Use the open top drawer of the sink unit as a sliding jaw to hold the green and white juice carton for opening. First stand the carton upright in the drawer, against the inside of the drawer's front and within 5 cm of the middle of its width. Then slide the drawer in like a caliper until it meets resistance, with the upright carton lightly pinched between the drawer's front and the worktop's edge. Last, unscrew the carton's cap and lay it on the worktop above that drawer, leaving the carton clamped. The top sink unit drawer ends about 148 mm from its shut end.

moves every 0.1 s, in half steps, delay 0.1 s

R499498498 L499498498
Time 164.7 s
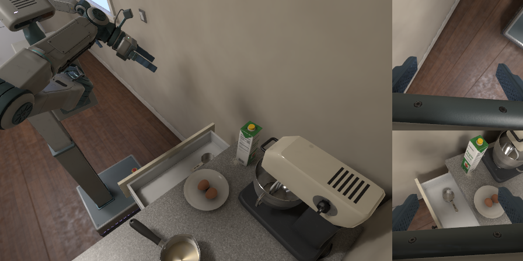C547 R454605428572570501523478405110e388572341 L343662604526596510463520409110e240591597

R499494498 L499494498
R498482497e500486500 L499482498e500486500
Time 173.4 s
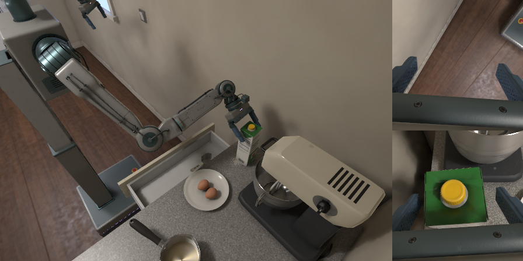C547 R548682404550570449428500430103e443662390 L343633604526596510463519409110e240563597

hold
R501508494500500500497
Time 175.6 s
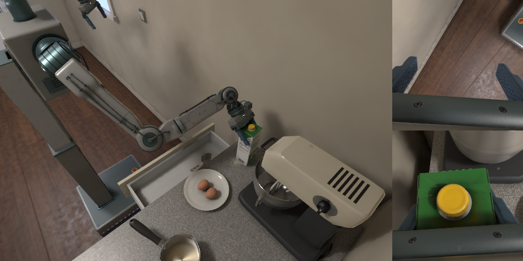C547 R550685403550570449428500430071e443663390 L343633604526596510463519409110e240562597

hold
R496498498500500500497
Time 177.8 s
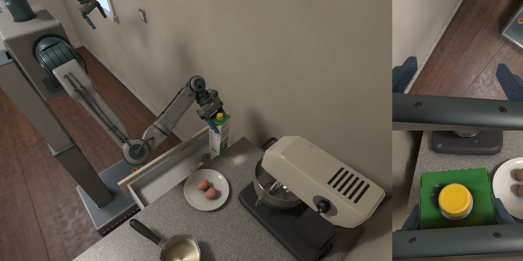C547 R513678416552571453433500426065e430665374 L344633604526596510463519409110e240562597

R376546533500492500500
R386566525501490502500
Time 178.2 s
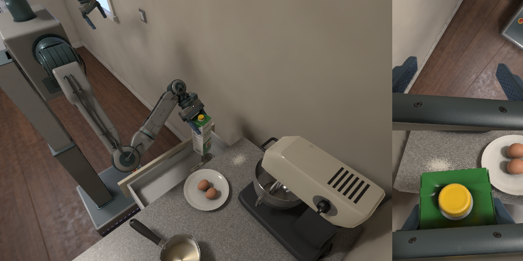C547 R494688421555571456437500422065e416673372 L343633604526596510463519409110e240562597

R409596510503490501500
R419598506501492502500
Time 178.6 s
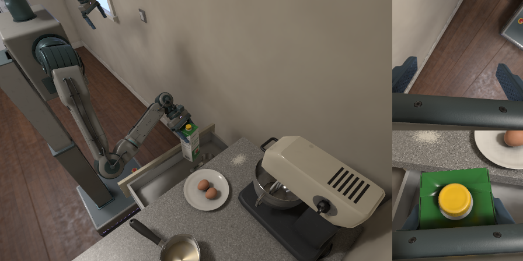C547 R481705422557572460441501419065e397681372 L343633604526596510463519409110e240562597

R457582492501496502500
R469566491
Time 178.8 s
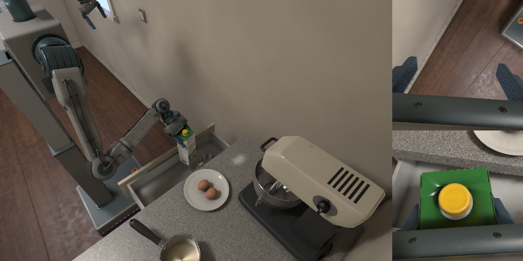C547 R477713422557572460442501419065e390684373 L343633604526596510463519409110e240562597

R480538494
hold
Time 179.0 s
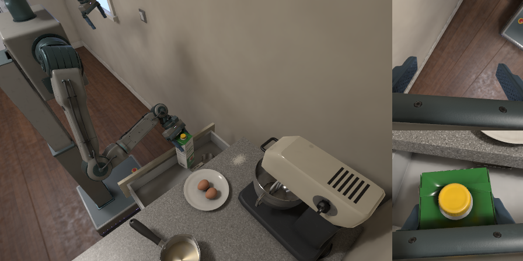C547 R476717421557572461442501418065e388684373 L343633604526596510463519409110e240562597

hold
hold
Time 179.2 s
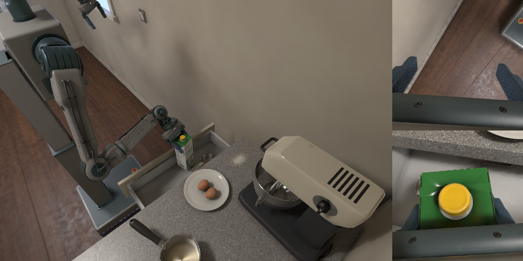C547 R475718421557572461442501418065e386684373 L343633604526596510463519409110e240562597

R497496499
hold
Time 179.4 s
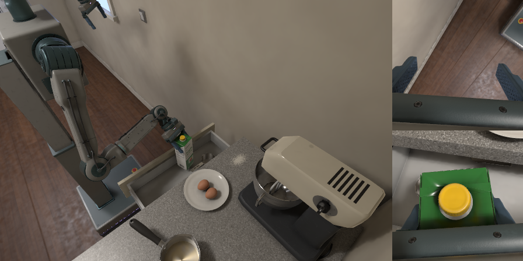C547 R475718421557572461442501418065e386684373 L343633604526596510463519409110e240562597

R497500502
R492508510
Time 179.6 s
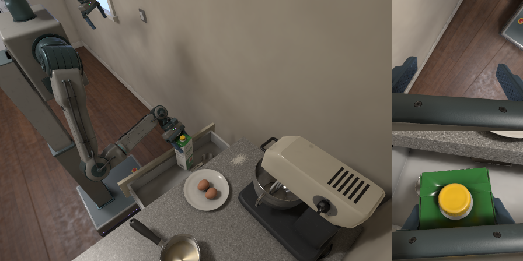C547 R475719421557572461442501418065e386684373 L343633604526596510463519409110e240562597

R491516515
R487516517
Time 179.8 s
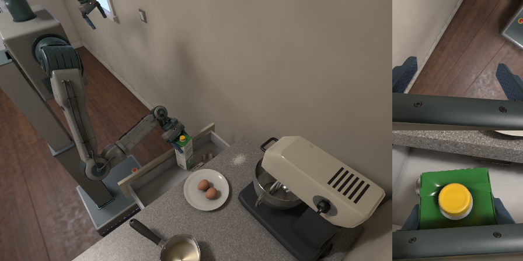C547 R474720422557572461442501418065e384686375 L343633604526596510463519409110e240562597

R490512514
R491510508
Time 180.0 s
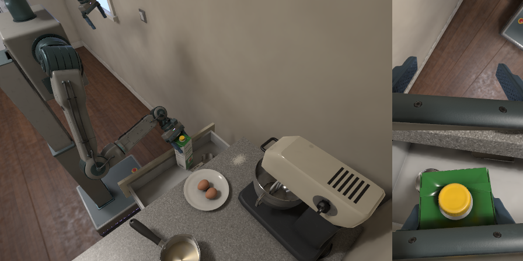C547 R474722423557572461442501418065e382688378 L343633604526596510463519409110e240562597

R497510502500500500522
R497506499
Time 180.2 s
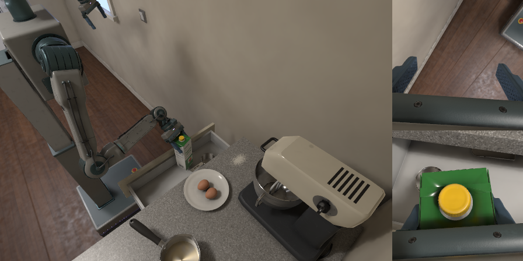C547 R473723424557572460442501418065e381688379 L343633604526596510463519409110e240562597

hold
hold
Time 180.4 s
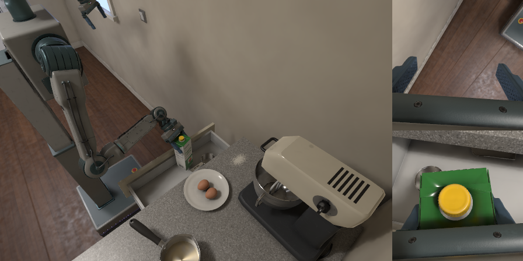C547 R473723424557572460442501418065e381688379 L343633604526596510463519409110e240562597

hold
hold
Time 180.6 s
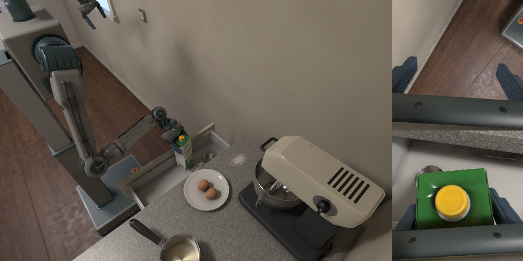C547 R473723424557572460442501418087e381688379 L343633604526596510463519409110e240562597

hold
hold
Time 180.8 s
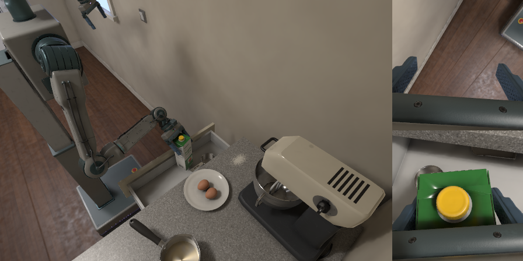C547 R473723424557572460442501418087e381688379 L343633604526596510463519409110e240562597

hold
hold
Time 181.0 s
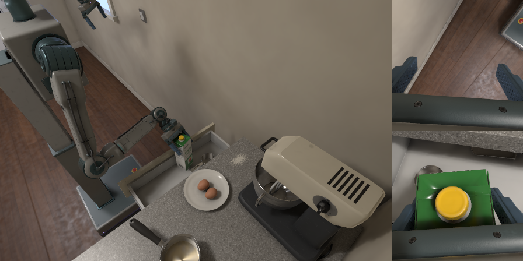C547 R473723424557572460442501418087e381688379 L343633604526596510463519409110e240562597

R486496509
R470496519499500498500
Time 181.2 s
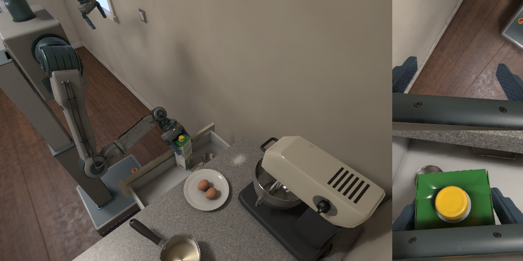C547 R473723424557572460442501418087e381688379 L343633604526596510463519409110e240562597

R445494537
R426494551498500497497
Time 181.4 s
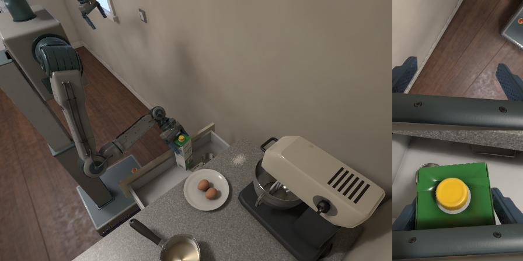C547 R470723427557572460443501418087e376691383 L343633604526596510463519409110e240562597

R409496569496496498500
R403502582496488498500
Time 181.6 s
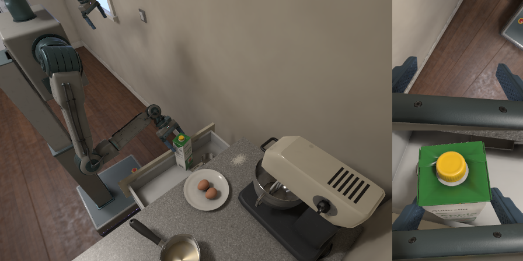C547 R463723432558571460443501418087e367694391 L343633604526596510463519409110e240562597

R413522588499476498500
R433546582500468500497
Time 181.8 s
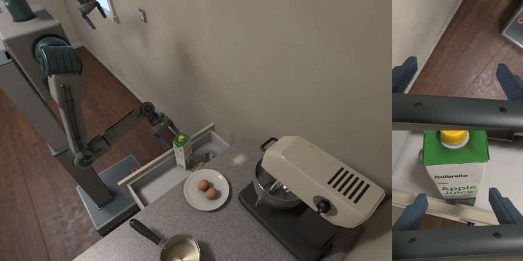C547 R455724439560570463447500415084e354695401 L343633604526596510463519409110e240562597

R458576557500468500500
R480596532500476500497
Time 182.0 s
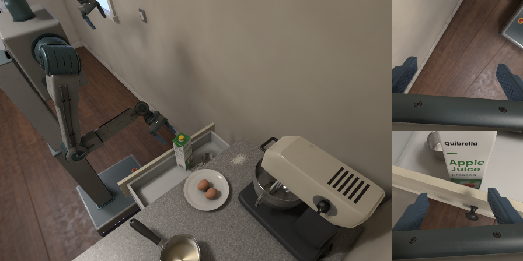C547 R451729446564570468456500410081e345694407 L343633604526596510463519409110e240562597

R494600509501484502500
R502590496503488501497
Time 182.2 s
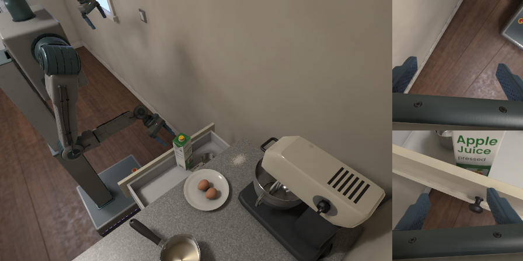C547 R450737447565570471460499408078e343694407 L343633604526596510463519409110e240561597

R510562486
R517536475502496499497
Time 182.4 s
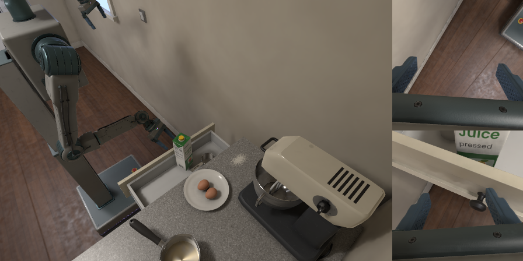C547 R450744446566570474463500407075e344694405 L343633604526596510463519409110e240561597

R527514464500498500500
R533504455500500500497
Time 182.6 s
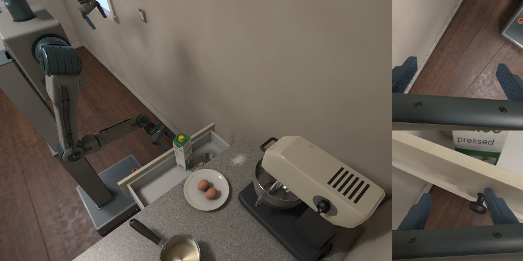C547 R452745444566570474463500407072e346694402 L343633604526596510463519409110e240562597

R545500441
R555500430500500500497
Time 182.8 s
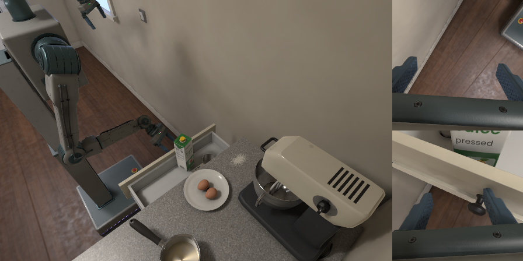C547 R455745441566570474463500407069e350693397 L342633605526596510463519409110e240562597

R562500421
R562502421500498500497
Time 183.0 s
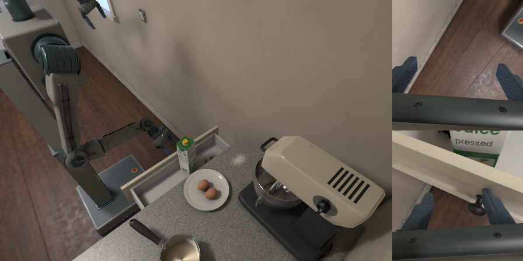C547 R459745435566570474463500407066e356692390 L343633604526596510463519409110e241561597

R554500431
R543500445500498500497
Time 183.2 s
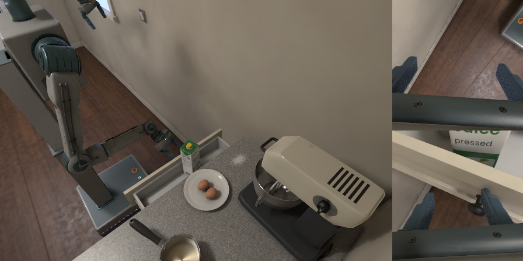C547 R463746430566571474463500407063e359691387 L343633604526596510462519409110e241561597

R533498458
R526498467500500500497
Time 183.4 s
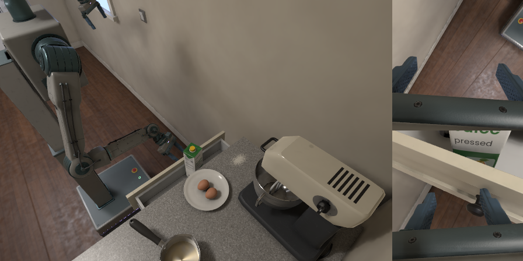C547 R467746426566571475464501407060e366689379 L343633604526596510463519409110e240562597

R522498472
R519498474499500498497
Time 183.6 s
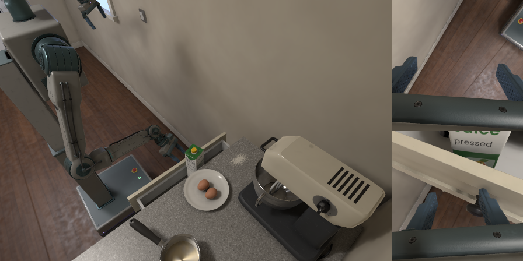C547 R469746424566571475463501407057e368688377 L343633604526596510463519409110e240562597

R513498480
R509498487497498499497
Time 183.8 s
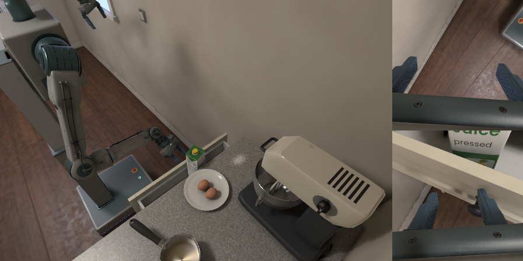C547 R470746422566571474463501407053e369687376 L343633604526596510463519409110e240562597

R505498492
R502498496500500500497
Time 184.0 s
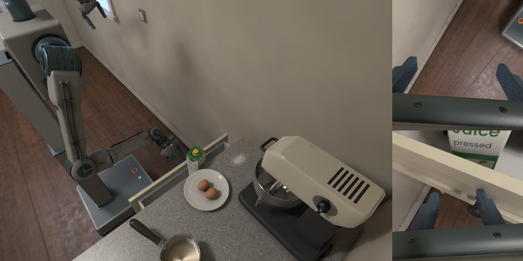C547 R470746422566571474464500407050e370687375 L343633604526596510463519409110e240562597

R502498496500500500500
hold
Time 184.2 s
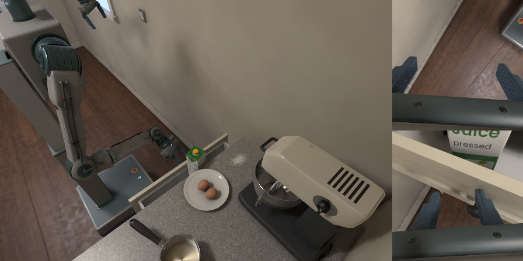C547 R470746421566571474463500407047e370687375 L343633604526596510463519409110e240562597

hold
R495482503502502499500
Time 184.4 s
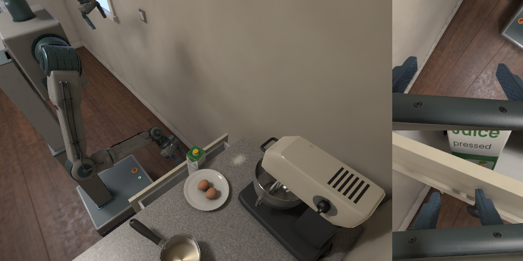C547 R470746421566571474463500407047e370687375 L343633604526596510463519409110e240562597

R491462508503508498500
R489438509517534494500
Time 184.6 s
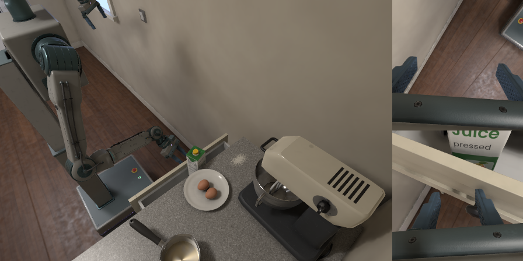C547 R470744422566571474462501407047e370687375 L343633604526596510463519409110e240562597

R492424505534564490500
R496418498550592485500
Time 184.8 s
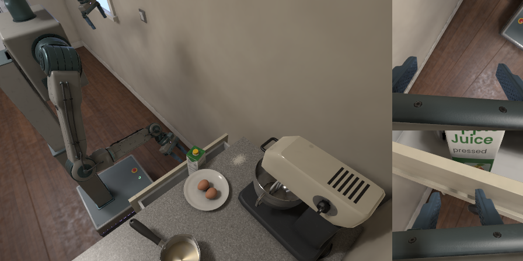C547 R469740423564571471454505411047e370687375 L343633604526596510463519409110e240562597

R499420491558608483500
R504424488562616482500
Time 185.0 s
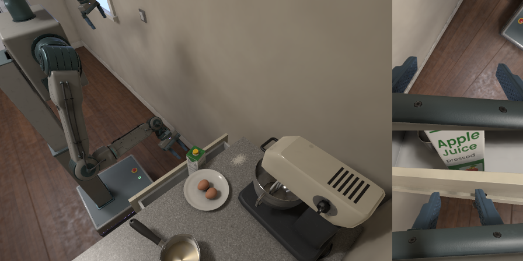C547 R469731422557574464428524435047e376687376 L343633604526596510463519409110e240562597

R504426488564620481500
R504426488564620481500
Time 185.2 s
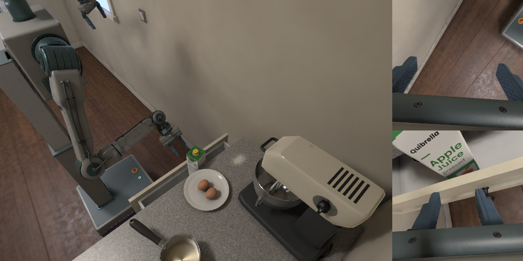C547 R469727422551577461416534458047e379687376 L343633604526596510463519409110e240562597

R503426489564620481500
R504426491564622481500
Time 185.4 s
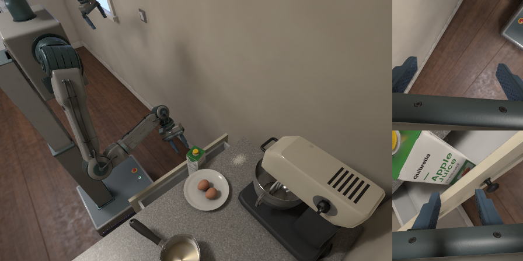C547 R470720421539583460411545505047e392683372 L343633604526596510463519409110e240562597

R505426492562622482500
R508432490559624482500
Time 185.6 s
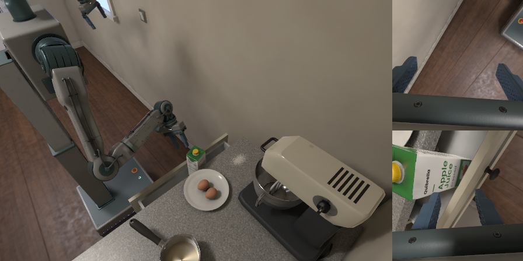C547 R470714420531588464421545542047e402676367 L343633604526596510463519409110e240562597

R511438488555626482500
R515448486549628481500
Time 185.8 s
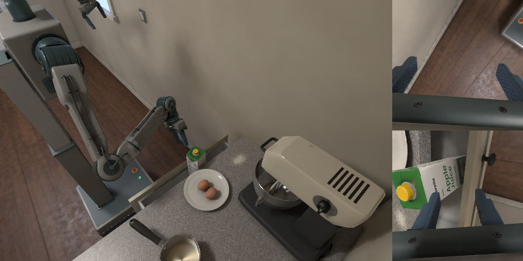C547 R471709420524592469443539572047e411666360 L343633604526596510463519409110e240562597

R517456482542630481500
R521468477536632482500
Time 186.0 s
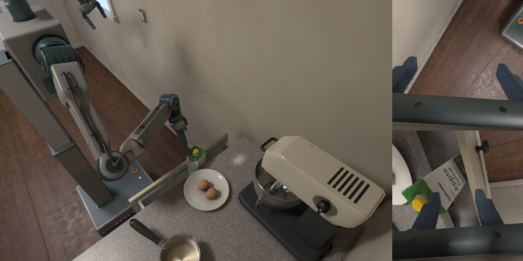C547 R472706419520594472467533588047e414661357 L343633604526596510463519409110e240562597

R525476475530634484500
R527486471525636487500
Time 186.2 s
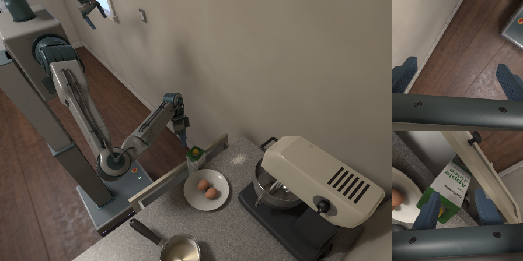C547 R474703417515596475503525597047e420651353 L343633604526596510463519409110e240562597

R529492470520638487500
R532498468517638489500
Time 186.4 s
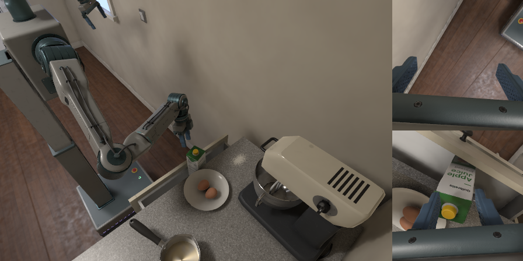C547 R477702414507597478549516586047e425641350 L343633604526596510463519409110e240562597

R532500468515638490500
R534502467515638493500
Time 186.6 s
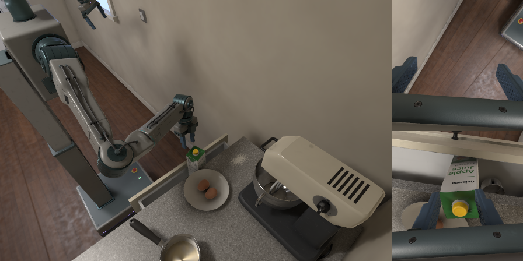C547 R480703412502598480578511561047e428637349 L343633604526596510463519409110e240562597

R532502468513636494500
R531502471513626494500
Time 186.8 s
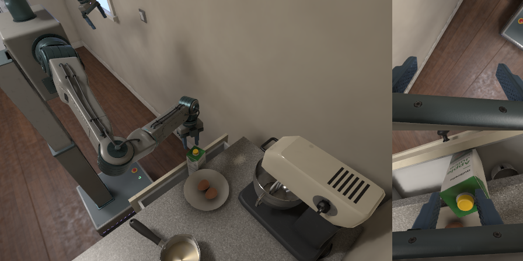C547 R483703409496599485596508528047e429632348 L343633604526596510463519409110e240562597

R527502476510610494500
R518500484507576496500
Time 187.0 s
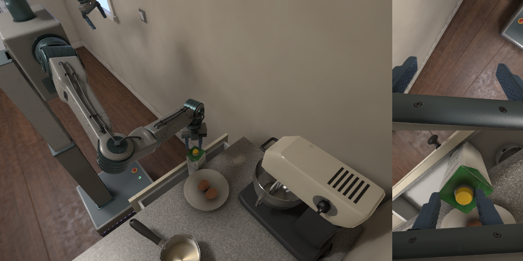C547 R485703407494599488600506502047e430629347 L343633604526596510463519409110e240562597

R508498490
R501496494502516499500
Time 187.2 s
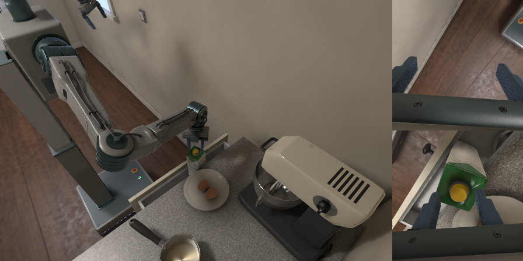C547 R487704406493599492598505479047e432624347 L343633604526596510463519409110e240562597

R499496498
hold
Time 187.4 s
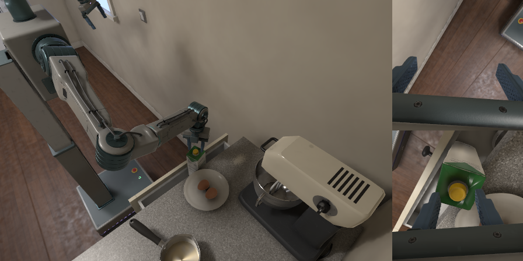C547 R487704406493599492597505477047e432622346 L343633604526596510463519409110e240562597

hold
R497508495504500495493
